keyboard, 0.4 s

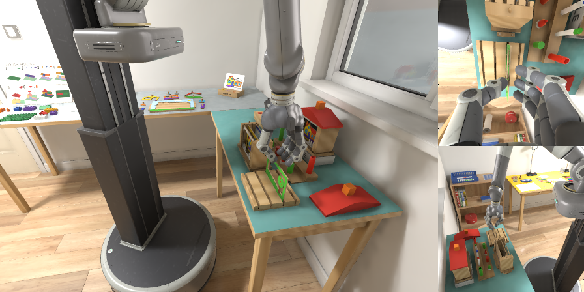R 187 355 530, 11 99 2, 98 -11 17, 13, tips 0 -19 176, 30 17 178, 0 17 178, -30 17 178. Base. Camera 500, 0 52 86, 100 0 0

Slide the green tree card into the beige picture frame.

> a1 f10
